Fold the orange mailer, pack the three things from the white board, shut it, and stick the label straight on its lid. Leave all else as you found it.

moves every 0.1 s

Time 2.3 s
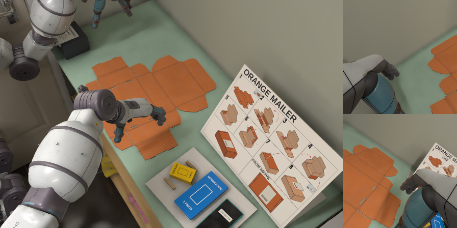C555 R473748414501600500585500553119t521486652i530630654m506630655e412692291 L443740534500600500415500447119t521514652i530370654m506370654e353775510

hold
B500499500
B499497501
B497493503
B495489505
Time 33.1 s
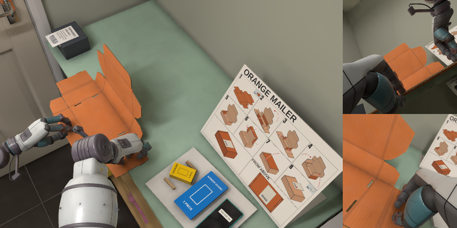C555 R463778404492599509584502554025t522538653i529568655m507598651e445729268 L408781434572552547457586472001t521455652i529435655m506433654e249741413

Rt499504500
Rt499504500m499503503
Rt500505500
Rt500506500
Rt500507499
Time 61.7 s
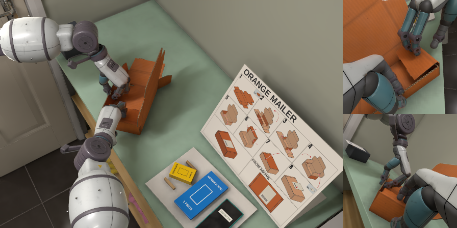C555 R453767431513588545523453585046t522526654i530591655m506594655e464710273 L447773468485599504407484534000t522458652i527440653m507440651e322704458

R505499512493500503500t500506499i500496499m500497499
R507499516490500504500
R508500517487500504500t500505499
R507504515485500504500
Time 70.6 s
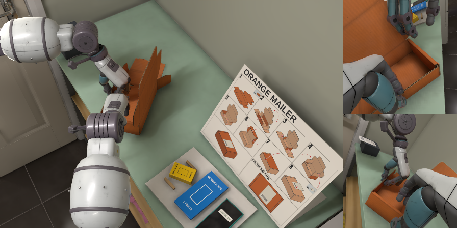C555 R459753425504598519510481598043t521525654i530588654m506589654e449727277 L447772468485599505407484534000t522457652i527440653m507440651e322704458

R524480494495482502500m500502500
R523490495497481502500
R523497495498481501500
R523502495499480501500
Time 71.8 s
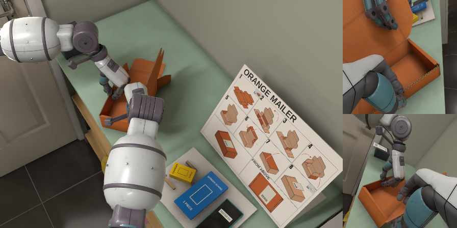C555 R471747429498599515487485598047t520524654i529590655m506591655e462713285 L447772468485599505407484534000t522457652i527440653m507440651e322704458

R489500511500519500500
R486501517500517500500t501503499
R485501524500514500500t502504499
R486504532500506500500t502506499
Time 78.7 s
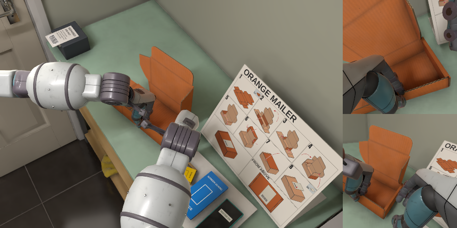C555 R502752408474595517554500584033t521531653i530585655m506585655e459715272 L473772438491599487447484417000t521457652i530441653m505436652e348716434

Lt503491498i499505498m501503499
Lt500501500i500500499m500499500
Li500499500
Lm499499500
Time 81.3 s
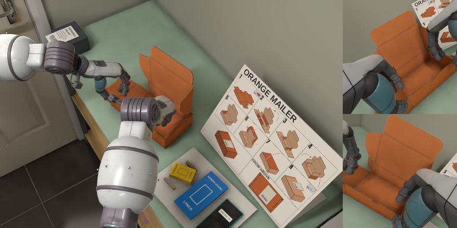C555 R485757424489599503566505575033t521531653i530585655m506585655e455721289 L451754454516598493415510448028t521466653i530418655m505418654e305714455

R477509523493505494500 L472493518502517488500
R481514518494505495500 L474494510502516489500
R488519511495503497500 L477496491504506491500
R495523505497501500500 L480497471507494493500
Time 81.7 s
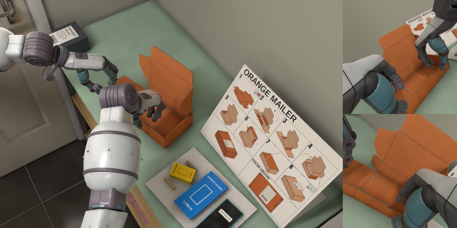C555 R478761431496600497571505570033t521531653i530585655m506585655e452725300 L442751459527596493409523465028t521466653i530418655m505418654e286710459

R499526500 L483501452509487494500
R500525499499500502500 L487499448509486494500
R500516500 L492499463506490495500
R500507501 L497500485
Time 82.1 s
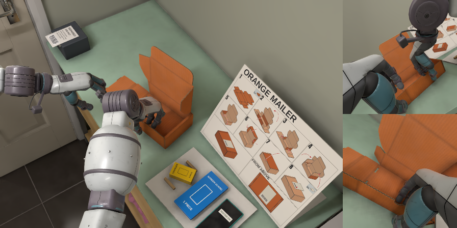C555 R477771431493600494571509570033t521531653i530585655m506585655e449727302 L435750440536593509419536454028t521466653i530418655m505418654e281726445

hold
hold
hold
hold
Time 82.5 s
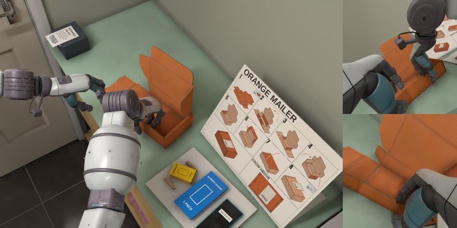C555 R477772432494600494571509570033t521531653i530585655m506585655e449727302 L435751441537593510419537454028t521466653i530418655m505418654e281727445

hold
R500499499 L500499500
hold
L501499500
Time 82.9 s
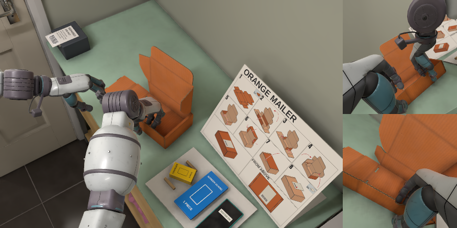C555 R477771431494600494571509570033t521531653i530585655m506585655e449727301 L435750440537593510419537454028t521466653i530418655m505418654e281727445

hold
hold
hold
Rt500502500i500496500m500497500 L494500479505494498500t500498500i500503500m500502500
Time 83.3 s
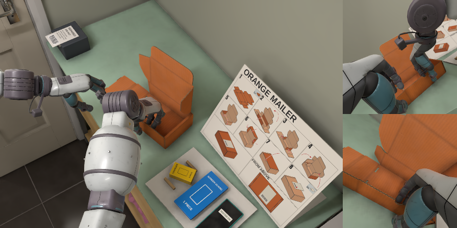C555 R477771431494600494571509570033t521531653i530585655m506585655e449727301 L436750440536593510419537454028t521466653i530418655m505418654e282727445

Rt500504500i500494500m500495500 L489500457509489495500t500496500i500505500m500504500e500534459
R499500499i500494500m500495500 L485501440510486493500t500496500i500505500e501544444
Rt500504501i500494500m500495500 L486498442511485493500t500496500i500505500m500504500e505541442
Ri500494500m500495500 L487501442510485494500t500497500i500505500m500504500e508540438
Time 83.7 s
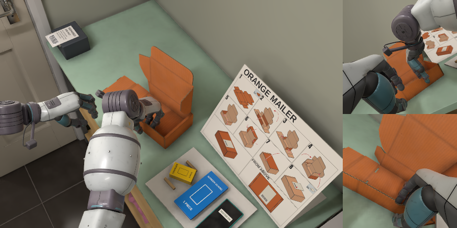C555 R477771431494600494571509570023t521535653i530578655m506579655e449727301 L431750422541587527431549447019t521462653i530423655m505422654e282741426

Rt500504500i500494500m500495500 L487502450510486494500t500497500i500505500m500504500e506532443
Rt500506500i500494500m500495500 L485505483508494493500t500497500i500506500m500504500e486511477
Rt500506500i500493500m500495500 L482509520507503493500t500497500i500506500m500504500e463488515
Rt500505500i500493500m500495500 L479512545505508493500t500496500i500506499m500504500e450473537
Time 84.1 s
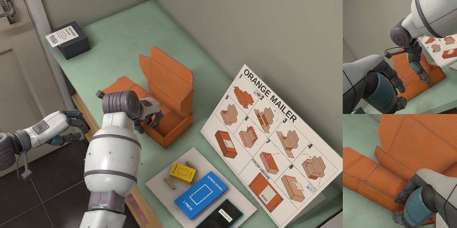C555 R478771431493600494571509570011t522541654i530571655m506573655e449727301 L426751414545579541441561447009t522458653i530430655m505427654e277747416

R499500502499499500500t500506499i499498499m500494499 L479513550504510493500t500496500i500506499m500504500
R501500501497496502500t500506500m500494500 L480513549505511493500t500496500i500504500m500504500
R504499499495492505500t500505500m500495500 L481512547505511493500t500496500m500505500e455469526
R506498500496486504500t500500499i500499500m500501500 L481511546505510493500t500496500m500505500e460471521
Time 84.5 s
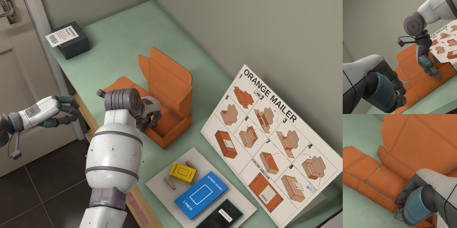C555 R478771431491599490567513573002t522546654i529569654m506567655e451725303 L418755434558572539441570460000t522454653i530435655m505433654e258734429

R506499500498482502500t501510496i500491498m500497498 L481511547504510492500t500496500e464475514
R505500500500480500500t502521491i500484494m500494496 L481513548504510492500t500496500e468481506
R505499500500480500500t503529487i499480491m500492495 L482512545504509493500t500497499i500503499e474488500
R505499500500480500500t503528488 L488507529503506496500t501488495i500509496m501504498
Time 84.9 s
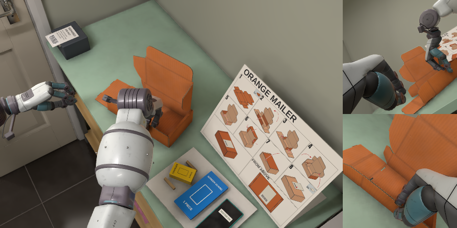C555 R480771431493599486548516586000t522547652i530567654m506564653e455721302 L412759450569564534443577471000t522451653i530435655m505436654e245726433

R505500500500480501500m501493497 L495504511t500493498i500506498m501502499
R506500500501480501500 Lt500498499i500502499m501500500
R505501499500479501500i502480492 Lt500499500m500499501
R505501499500479500500m500495497 L500500499
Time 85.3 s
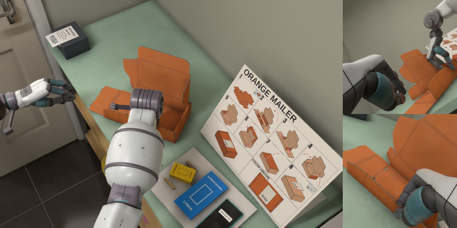C555 R482771431497599485518516597000t522548652i527567654m506563653e458717302 L410760455571562533444579474000t521450653i530435655m506437654e243726432

R505499500500480500500
R505500500500480500500
R505500500500480500500
R505500500500479500500
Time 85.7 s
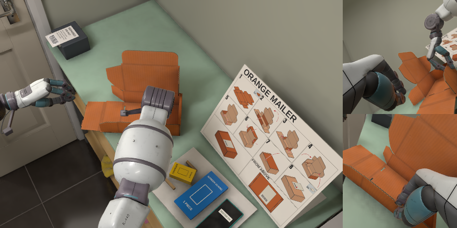C555 R484771431502599485491515598000t522548652i529566655m506564653e461714305 L410760455571562533444579474000t521450653i530435654m506437654e243726432

R505500500499479500500
R505500500499480500500
R504500500500480500500
R505501500500480500500
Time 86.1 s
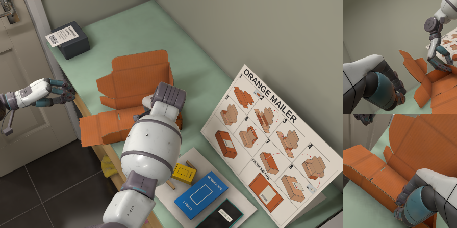C555 R486771431506599485467516593000t522548652i529566655m506564653e462711309 L410760455571562533444579474000t521450653i530435654m506437654e243726432

R504502500500482500500
R503508499499489500500
R501512499499495500500
R501512499
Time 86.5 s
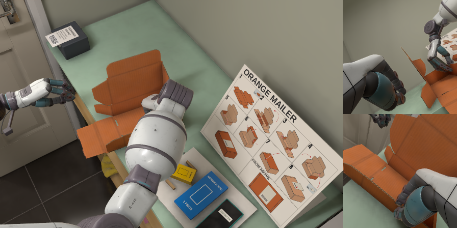C555 R487771431508599487448515584000t522548652i529566655m506564652e462709313 L410760455571562533444579474000t521450653i530435654m506437654e243725432

R501512499t501528489
Rt503528488m501494497
hold
hold
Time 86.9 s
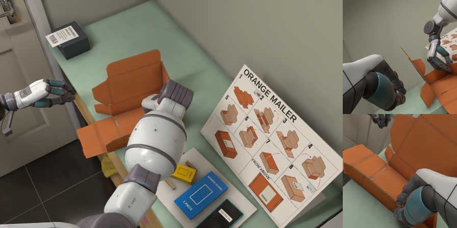C555 R487772431508599487448515584000t522547652i529566655m506563652e462709314 L409760455571562533444579474000t521450653i530435654m506437654e243726432

hold
hold
L503499503
L504498504
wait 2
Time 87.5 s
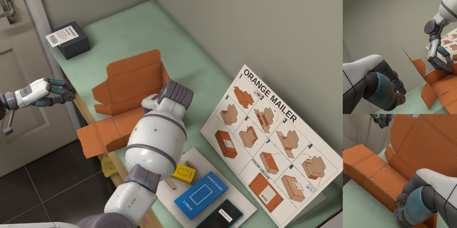C555 R487772431508599487448515584000t523547652i529566655m506563652e462709314 L410760455571562533444579474000t521450653i530435654m506437654e244726432

hold
R501512500 L516512509501501498500
L530524517502501497500e530523488
R500513501 L539532520502501497500e541526488
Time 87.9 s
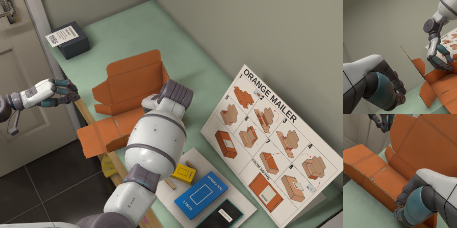C555 R487772431508599487448515584000t522547652i529566654m506563652e462709314 L413763457573560533445580475000t521450653i530435654m506437654e249730430

L538527519502501496500e541519495
L530523502
L521515484500501498500
L513507468
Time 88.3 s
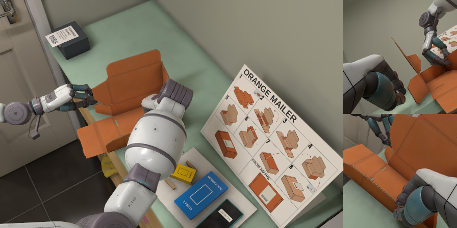C555 R487772431508599487448515584000t523547653i529565654m506563652e462709314 L427773459576556533448583478000t521450653i530435654m506437654e262737427

L510502462
L512501462
L518501468
L525501475
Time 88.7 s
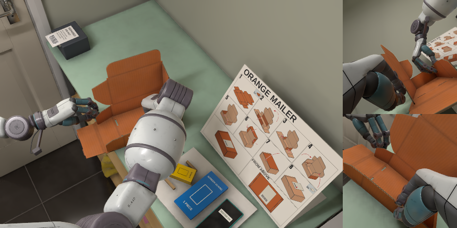C555 R487772431508599487448515584000t523547653i529565654m506563652e462709314 L431773446576556533449583478000t521450653i530435655m506437654e265743419

L530501480
L535501487
L537501494
L537501502e535504500
